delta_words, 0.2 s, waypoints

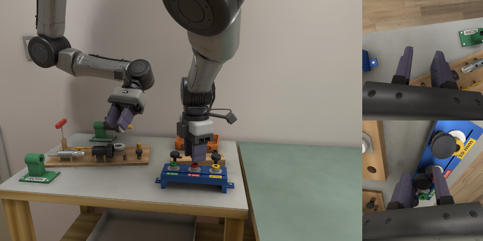R 39 302 637, 1 100 0, 43 0 -90, 32. L -179 229 684, -33 67 -67, -90 0 44, 31. Base. Camera 385, 0 31 95, 100 0 0

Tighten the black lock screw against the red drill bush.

R right 0 tipaway 0 close 16 L right 0 B500500500
